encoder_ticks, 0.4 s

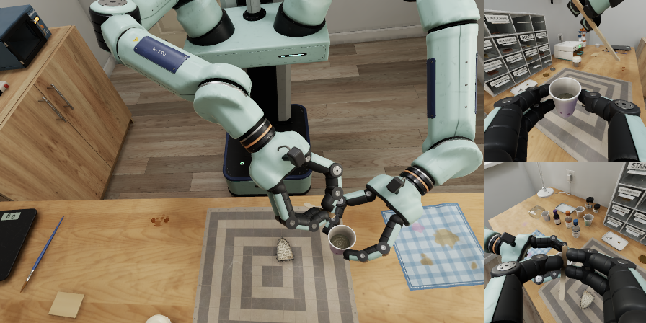R joints 6 74 60 66 117 -45 -65, 821 159 251, 45 60 -66, 68 -71 -18, 3, tips 0 -15 158, 15 11 159, -15 11 159. L joints 17 62 -6 69 58 66 -61, 830 205 137, 52 -78 -34, -83 -56 0, 41, tips 0 33 176, 15 -31 178, -15 -30 178. Torso joints 532. Camera 1044 85 744, -57 -14 -81, -5 99 -14
2121,2889,2736,2797,3384,1535,1312,3,0,-15,158,15,11,159,-15,11,159,2237,2758,1975,2834,2712,2802,1351,41,0,33,176,15,-31,178,-15,-30,178,532

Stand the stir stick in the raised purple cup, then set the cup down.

2132,2999,2864,2718,3393,1577,1007,0,0,-13,157,15,9,159,-15,9,159,2237,2758,1975,2833,2712,2802,1351,37,0,31,176,15,-29,178,-15,-29,178,532
